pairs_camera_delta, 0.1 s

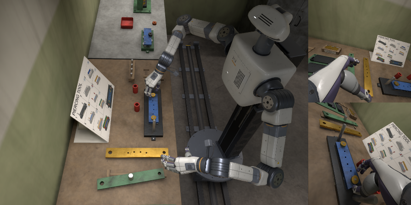R -5 -63 1470, -4 61 79, -72 53 -45, 43, tips 15 18 124, 24 76 125, 6 76 126, -10 40 66, -22 39 59. L 94 229 1082, -31 -18 93, 93 -26 26, 96, tips 15 12 123, 21 -106 124, 4 -106 125, -13 -107 122, -28 -104 102. Base. Camera 1219, 4 -61 -79

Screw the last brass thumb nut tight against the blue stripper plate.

R: position x=+0 y=-1 z=+1 rotation rx=+0.5 ry=-6.4 rz=-8.3 thumb thumb_x=+0 thumb_y=+0 thumb_z=+0 index index_x=+0 index_y=+0 index_z=+0 middle middle_x=+0 middle_y=+0 middle_z=+0 ring ring_x=+0 ring_y=+0 ring_z=+0 little little_x=+0 little_y=+0 little_z=+0 | L: position x=+0 y=+0 z=+0 | base forward=+0 left=+0 turn_left=+0.0
